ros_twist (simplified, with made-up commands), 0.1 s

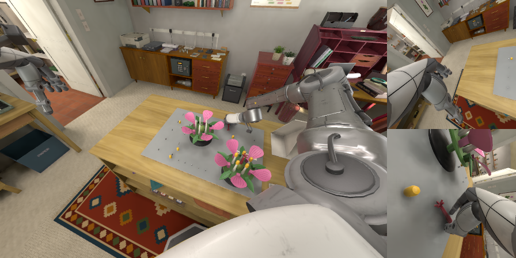R 628 -551 28, 42 -32 -85, 61 79 0, 15, tips 15 28 134, 16 73 136, 7 47 80, -11 43 71. L 587 191 483, 0 0 -100, -100 0 0, 104, tips 9 10 133, 25 -112 135, 6 -113 135, -11 -113 131. Base. Head -25 47. Camera 128 -35 695, 62 -29 -73, -42 -91 0

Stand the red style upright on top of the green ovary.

right_twist: {linear: {x: 0.000, y: 0.000, z: 0.000}, angular: {x: 0.00, y: 0.00, z: 0.00}}
right_gripper: {position: 0.011}
right_thumb: {thumb_x: -0.005, thumb_y: 0.044, thumb_z: -0.003}
right_index: {index_x: 0.002, index_y: -0.046, index_z: 0.000}
right_middle: {middle_x: 0.000, middle_y: 0.000, middle_z: 0.000}
right_ring: {ring_x: 0.000, ring_y: 0.000, ring_z: 0.000}
left_twist: {linear: {x: 0.000, y: 0.000, z: 0.000}, angular: {x: 0.00, y: 0.00, z: 0.00}}
left_gripper: {position: 0.104}
left_thumb: {thumb_x: 0.000, thumb_y: 0.000, thumb_z: 0.000}
left_index: {index_x: 0.000, index_y: 0.000, index_z: 0.000}
left_middle: {middle_x: 0.000, middle_y: 0.000, middle_z: 0.000}
left_ring: {ring_x: 0.000, ring_y: 0.000, ring_z: 0.000}
cmd_vel: {linear: {x: 0.000, y: 0.000}, angular: {z: 0.00}}
head: {pan: 0.00, tilt: 0.00}
